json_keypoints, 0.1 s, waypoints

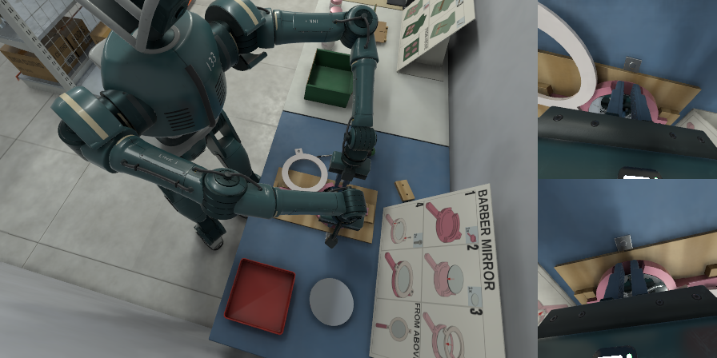R 539 88 30, -4 8 -100, -89 -45 0, 12. L 475 212 31, 6 -15 -99, 89 45 -1, 13. Base. Camera 565 -246 856, -30 34 -89, 75 66 1
{"right": {"points": [543.9, 77.9, 149.2, 553.1, 94.8, 29.7, 524.3, 80.3, 29.7]}, "left": {"points": [467.5, 229.8, 149.6, 490.1, 219.3, 31.1, 460.5, 204.6, 31.3]}, "base": [0.0, 0.0, 0.000]}

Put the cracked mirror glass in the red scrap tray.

{"right": {"points": [540.2, 85.7, 149.0, 548.9, 102.4, 29.4, 520.2, 87.8, 29.6]}, "left": {"points": [470.0, 224.1, 150.4, 493.0, 212.9, 32.0, 463.6, 198.1, 32.3]}, "base": [0.3, 0.0, 0.000]}
